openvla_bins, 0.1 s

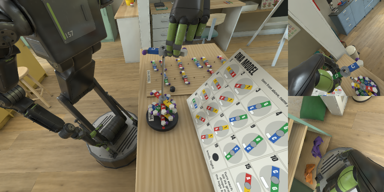R -266 249 856, 58 -19 79, 18 98 11, 96, tips 15 -12 123, 21 106 124, 4 106 125, -13 107 122, -28 104 102. L 80 -121 341, 0 69 72, 30 -69 66, 11, tips 15 -35 123, 24 -61 125, 6 -62 124, -10 -42 56, -22 -41 51. Base. Camera 1307, -8 -70 -71

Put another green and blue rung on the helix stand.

128 128 128 128 128 128 255 128 128 128 128 128 128 128 128 128 128 128 128 128 128 128 128 126 130 129 127 129 0 128 128 128 128 128 128 128 128 128 128 128 128 128 128 128 128 128 128
